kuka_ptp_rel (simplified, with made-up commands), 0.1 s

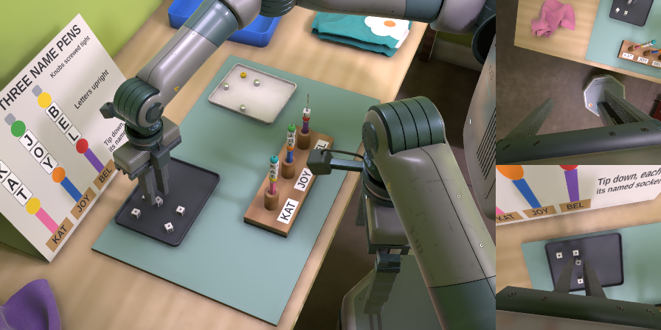R joints 96 6 -113 62 -74 74 -89, 728 -20 49, 0 0 -100, -64 -77 0, 24. L joints 132 62 -94 133 127 -101 73, 363 300 332, 0 0 -100, 0 -100 0, 128. Torso joints 625. Base. Camera 513 771 1098, 2 -64 -77, -100 -3 0

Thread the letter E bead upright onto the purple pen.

R: PTP_REL {A1 -0.34, A2 -0.05, A3 -0.06, A4 -0.17, A5 -0.20, A6 -0.23, A7 -0.05}
